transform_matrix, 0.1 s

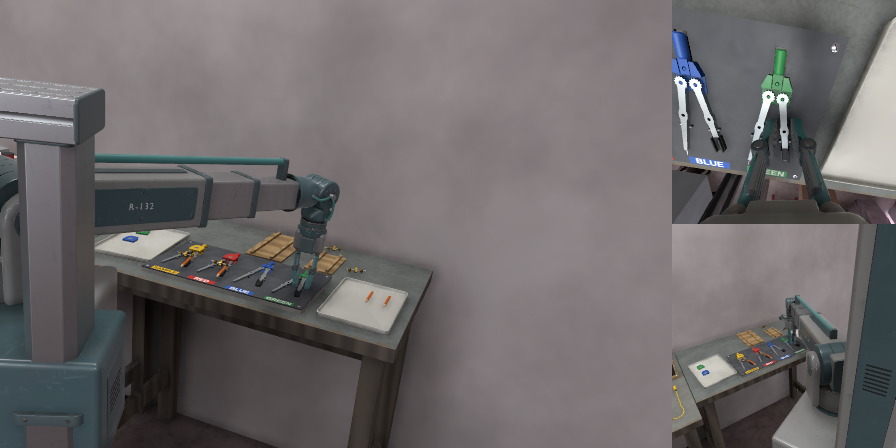R 483 -486 31, 1 6 -100, -25 -97 -7, 18. Base. Camera -797 -334 607, 94 -16 -31, -12 -98 13
matrix: 0.968 -0.249 0.009 0.483 -0.249 -0.966 0.065 -0.486 -0.007 -0.065 -0.998 0.031; gripper: 0.018
base: 0.000 0.000 0.000

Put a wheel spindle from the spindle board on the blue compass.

matrix: 0.957 -0.291 0.012 0.491 -0.291 -0.954 0.064 -0.488 -0.007 -0.065 -0.998 0.046
